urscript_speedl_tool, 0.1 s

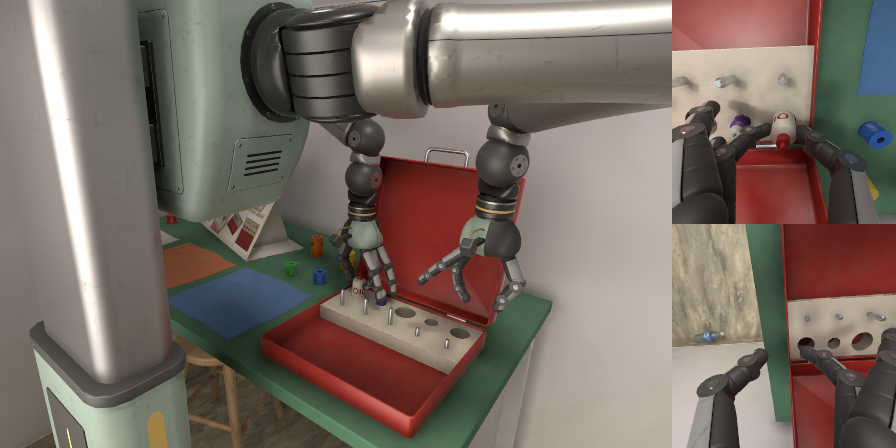R 257 336 636, 0 100 0, -79 0 61, 36, tips 0 -28 145, 23 102 129, 0 26 147, -23 102 129. L 61 410 847, 0 100 0, -71 0 71, 25, tips 0 22 144, 23 -78 145, 0 -21 146, -23 -78 145. Base. Camera 481, 1 31 95, 100 -2 0

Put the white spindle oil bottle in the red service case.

speedl(in_tool([0.000, 0.000, 0.000, 0.00, 0.00, 0.00]), a=5) # right
rq_move(182) # right
set_thumb([0.000, 0.000, 0.000]) # right
set_index([0.000, 0.000, 0.000]) # right
set_middle([0.000, 0.000, 0.000]) # right
set_ring([0.000, 0.000, 0.000]) # right
speedl(in_tool([0.005, 0.003, 0.029, 0.00, 0.00, 0.00]), a=5) # left
rq_move(235) # left
set_thumb([0.000, 0.000, 0.000]) # left
set_index([0.000, 0.000, 0.000]) # left
set_middle([0.000, 0.000, 0.000]) # left
set_ring([0.000, 0.000, 0.000]) # left
set_base([0.000, 0.000, 0.00])
